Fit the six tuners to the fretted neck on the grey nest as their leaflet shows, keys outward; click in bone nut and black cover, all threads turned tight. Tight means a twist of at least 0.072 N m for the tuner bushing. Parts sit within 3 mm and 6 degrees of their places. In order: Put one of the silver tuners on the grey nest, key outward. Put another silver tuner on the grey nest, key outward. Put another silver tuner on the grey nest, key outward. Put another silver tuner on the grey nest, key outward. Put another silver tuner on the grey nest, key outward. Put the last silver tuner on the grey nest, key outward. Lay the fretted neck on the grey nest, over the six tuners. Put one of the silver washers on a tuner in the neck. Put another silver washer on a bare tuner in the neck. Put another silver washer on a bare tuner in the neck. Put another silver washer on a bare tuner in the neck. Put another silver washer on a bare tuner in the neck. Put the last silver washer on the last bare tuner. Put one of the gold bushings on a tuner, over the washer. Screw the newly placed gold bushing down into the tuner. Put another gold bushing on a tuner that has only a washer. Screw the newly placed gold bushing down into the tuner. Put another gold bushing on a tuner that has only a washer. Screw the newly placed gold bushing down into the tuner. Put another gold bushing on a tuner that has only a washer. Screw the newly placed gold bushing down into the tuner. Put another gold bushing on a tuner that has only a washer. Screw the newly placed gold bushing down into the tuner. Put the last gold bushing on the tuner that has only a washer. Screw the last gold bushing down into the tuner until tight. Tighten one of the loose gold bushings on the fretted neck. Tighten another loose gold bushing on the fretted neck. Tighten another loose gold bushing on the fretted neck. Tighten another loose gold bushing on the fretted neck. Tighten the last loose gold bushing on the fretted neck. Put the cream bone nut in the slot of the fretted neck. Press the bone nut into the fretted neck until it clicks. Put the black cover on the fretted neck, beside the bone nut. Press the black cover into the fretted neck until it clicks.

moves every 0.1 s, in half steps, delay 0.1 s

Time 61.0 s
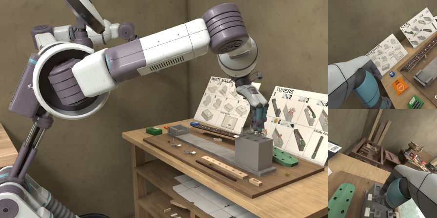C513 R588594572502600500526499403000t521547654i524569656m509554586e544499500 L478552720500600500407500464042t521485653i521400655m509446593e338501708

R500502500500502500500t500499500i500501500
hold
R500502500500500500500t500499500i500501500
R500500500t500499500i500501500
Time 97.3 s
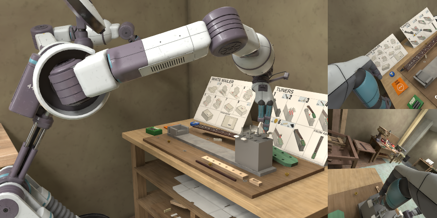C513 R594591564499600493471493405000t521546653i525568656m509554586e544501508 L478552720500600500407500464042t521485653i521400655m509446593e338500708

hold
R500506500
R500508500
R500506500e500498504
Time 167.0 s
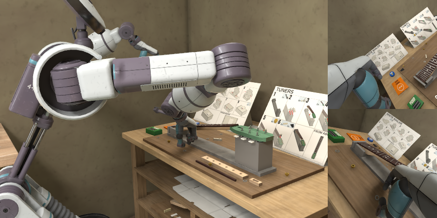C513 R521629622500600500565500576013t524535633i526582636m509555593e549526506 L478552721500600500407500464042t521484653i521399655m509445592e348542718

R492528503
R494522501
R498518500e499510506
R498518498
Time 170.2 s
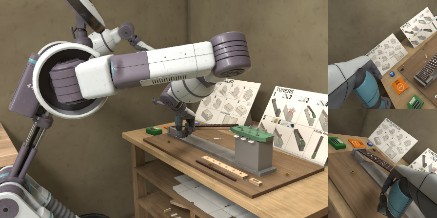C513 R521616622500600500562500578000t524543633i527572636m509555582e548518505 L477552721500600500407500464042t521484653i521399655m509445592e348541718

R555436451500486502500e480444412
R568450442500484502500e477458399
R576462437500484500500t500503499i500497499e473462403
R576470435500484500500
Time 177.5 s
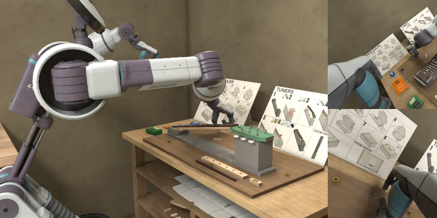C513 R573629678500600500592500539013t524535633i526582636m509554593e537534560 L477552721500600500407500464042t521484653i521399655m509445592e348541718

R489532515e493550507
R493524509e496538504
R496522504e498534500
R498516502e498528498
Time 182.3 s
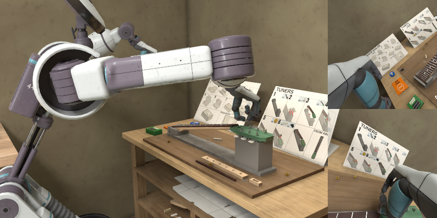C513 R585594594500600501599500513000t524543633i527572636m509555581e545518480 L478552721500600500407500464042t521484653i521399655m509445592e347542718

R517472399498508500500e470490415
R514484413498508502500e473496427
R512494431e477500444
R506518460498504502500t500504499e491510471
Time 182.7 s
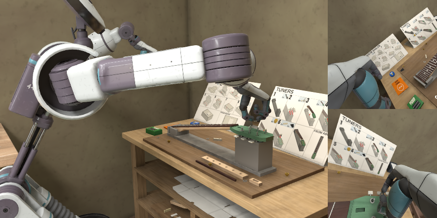C513 R588589574500600500600500507000t524543633i527572636m509555581e539517462 L477552720500600500407500464042t521484653i521399655m509445592e347542718

R503532486t500503499i500497498m500500501e499512492
R500526500500502500500m500500502
Rm500500503
R500498500
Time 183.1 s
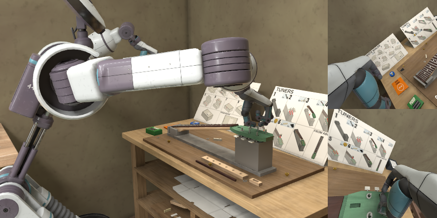C513 R588594571500600500600500506000t524543634i527572635m509555583e537519458 L478552721500600500407500464042t521484653i521399655m509445592e347542718

hold
hold
hold
R504500500
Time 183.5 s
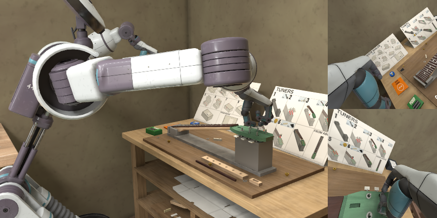C513 R588594571500600500600500505000t524543634i527572635m509555584e537519458 L477552720500600500407500464042t521484653i521399655m509445592e348541718

R506500501
hold
hold
R500502500
R500504500
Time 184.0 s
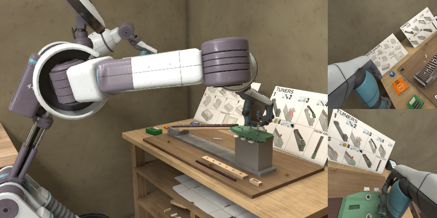C513 R589594571500600500600500505000t524543634i527572635m509555584e537519458 L478552721500600500407500464042t521484653i521399655m509445592e348541718

R500506500
R500508500
R500510500
R500510500
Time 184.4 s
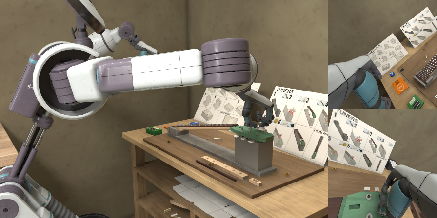C513 R589595571500600500600500505000t524543634i527572635m509555584e538519458 L478552721500600500407500464042t521484653i521399655m509445592e348541718

R500510500
R500510500
R500510500
R500510500
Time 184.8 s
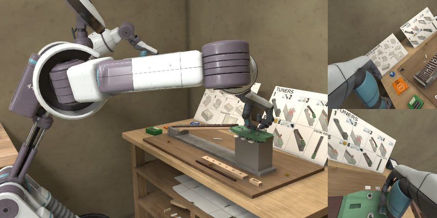C513 R589597571500600500600500505000t524543634i527572635m509555584e538521458 L478552721500600500407500464042t521484653i521399655m509445592e348541718

hold
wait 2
Rt500502499i500498499m500500501
Rt500501500i500499500m500500501
R498502500500502500500t500499500i500501500m500500499
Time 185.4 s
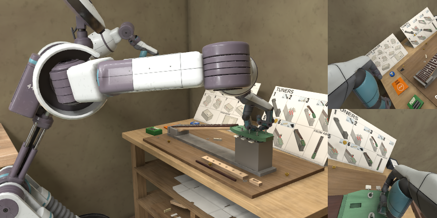C513 R589598571500600500600500505000t524542634i527572635m509555585e538521458 L477552721500600500407500464042t521484653i521399655m509445592e348541718

Rm500500499
R500496502500498500500
R500474502500494500500
R497454510500490500500t500498500i499503500m500500502e496474498
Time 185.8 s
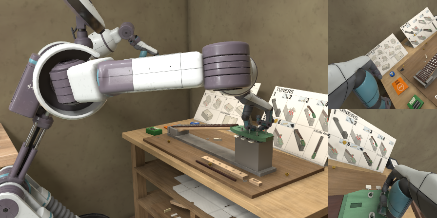C513 R589598571500600500600500505002t524542634i527572635m509555584e538521458 L478552721500600500407500464042t521484653i521399655m509445592e348541718

R487460535500482500500t500495500i499507500m500500505e503474514
R476482566500472500500t500493500i499508500m500500506e513488533
R468504589498462500500t500495500i499506500m500500505e520500548
R463514601500454500500m500500503e521504556
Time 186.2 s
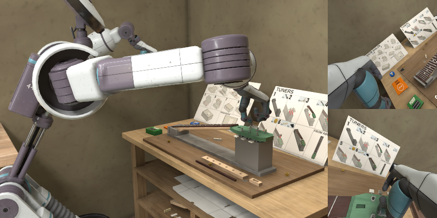C513 R586591578500600500598500518009t524537633i526579635m509555589e539517461 L477552720500600500407500464042t521484653i521399655m509445592e347541718

R460518605502452502500m500500502e521506558
R460516603502450502500e519506556
R461516601502450500500e519510560
R460516603502450500500e518512566
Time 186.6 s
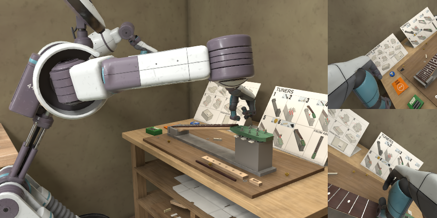C513 R578594600500600499586501551013t524535633i526582635m509555592e543518474 L478552721500600500407500464042t521484653i521399655m509445592e347541718

R460518605502450500500e516514566
R462514607502450500500e515514576
R460518605502450500500e513514578
R458522603502450502500e511520579
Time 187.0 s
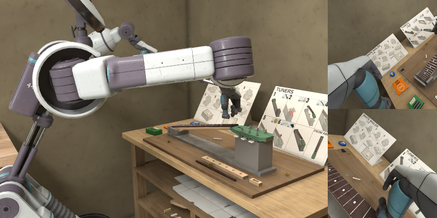C513 R570597622500600499562501579013t524535633i526582635m509555592e547519489 L478552721500600500407500464042t521484653i521399655m509445592e347541718

R462510605504450502500e507516581
R460518603502450502500
R460524603502450500500
R463530601502452500500e498552592
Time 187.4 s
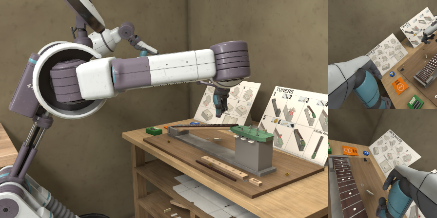C513 R562601644500600499529501596013t524535633i526582635m509555592e549524508 L478552721500600500407500464042t521484653i521399655m509445592e347541718

R468552585502458500500e494560586
R476574566502466500500e491570574
R487590537502478500500e490572541
R495592514502488500500e492566521
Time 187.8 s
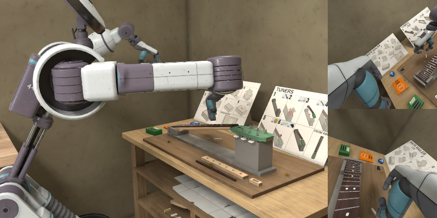C513 R555611663500600499498501600013t524535633i526582635m509555592e547536527 L477552721500600500407500464042t521484653i521399655m509445592e348542718

R500578500502494500500e495550510
R498556498
R500526500
hold
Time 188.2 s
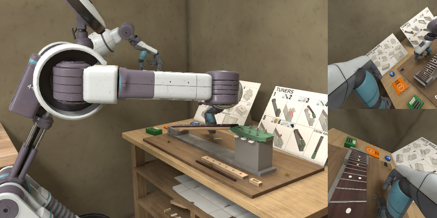C513 R554628664500600499491500600013t524535633i526582635m509555592e546547530 L478552720500600500407500464042t521484653i521399655m509445592e348542718

hold
hold
R490512497
R482524496
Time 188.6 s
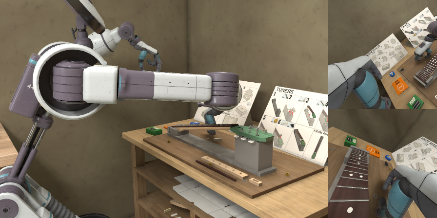C513 R554629665500600500492500600013t524535633i526582635m509555592e546548530 L477552721500600500407500464042t521484653i521399655m509445592e348542718

R482528496
R490522499
R496520500
R498516500
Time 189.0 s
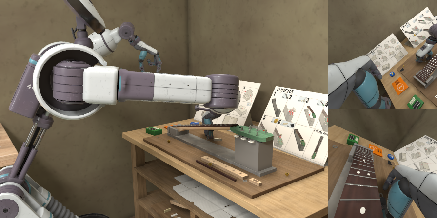C513 R551634664500600500492500600013t524535633i526582635m509555592e546550530 L478552721500600500407500464042t521484653i521399655m509445592e348542718

R500510500
hold
hold
Rt500502500i500500501
Rt500505500i500496501
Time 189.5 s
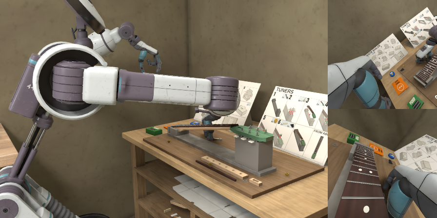C513 R551635664500600500492500600013t524535633i526581634m509555592e546552530 L477552721500600500407500464042t521484653i521399655m509445592e348542718

hold
Ri500496501
Ri500495500
Rt500501500
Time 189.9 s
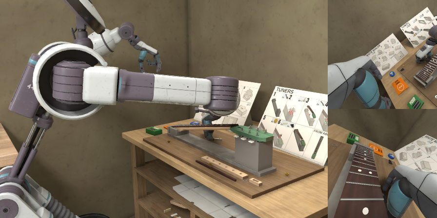C513 R551635664500600500492500600007t524540633i526578635m509555592e546552530 L477552721500600500407500464042t521484653i521399655m509445592e348542718

Rt500502500i501495500
Rt500503500i500496501
Rt500504500i500496501
Rt500504500i500496501
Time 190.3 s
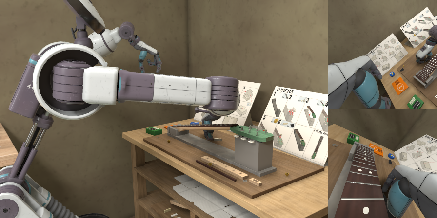C513 R551635664500600500492500600002t524542634i527574635m509555592e546552530 L477552721500600500407500464042t521484653i521399655m509445592e348542718

Rt500504500i501495500
Rt500500499i500499499
Rt500502498i500497498m500500499
Ri501496498m500499496
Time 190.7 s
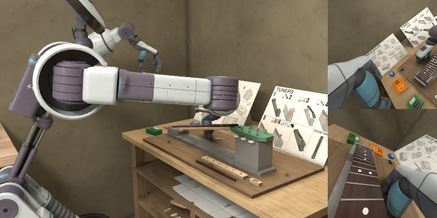C513 R551635664500600500492500600000t524544634i527573635m509555592e546552530 L477552721500600500407500464042t521484653i521399655m509445592e348542718

Rt501503498
Rm500500496
Ri500497499m500500496
Rm500500496
